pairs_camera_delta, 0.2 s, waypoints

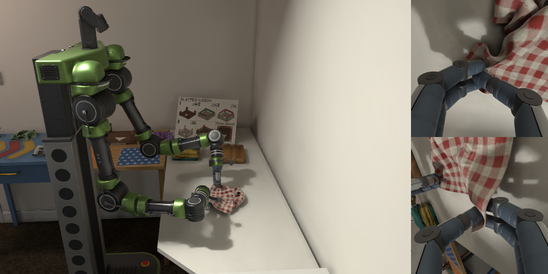R 6 288 1538, 16 34 93, -14 94 -32, 0, tips 0 -3 141, 12 5 144, -12 5 144. L 60 239 1733, 1 94 33, 4 33 -94, 0, tips 0 0 140, 12 -2 143, -12 -3 143. Base. Camera 914, 0 -92 -38

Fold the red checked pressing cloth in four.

R: position x=+0 y=-5 z=-1 rotation rx=+0.5 ry=+0.5 rz=+0.2 thumb thumb_x=+0 thumb_y=+17 thumb_z=-10 index index_x=+0 index_y=-14 index_z=-8 middle middle_x=+0 middle_y=-14 middle_z=-7 | L: position x=-1 y=-12 z=-1 rotation rx=-2.0 ry=-1.8 rz=-0.9 thumb thumb_x=+0 thumb_y=-15 thumb_z=-10 index index_x=+0 index_y=+14 index_z=-7 middle middle_x=+0 middle_y=+14 middle_z=-7 | base forward=+0 left=+0 turn_left=+0.0
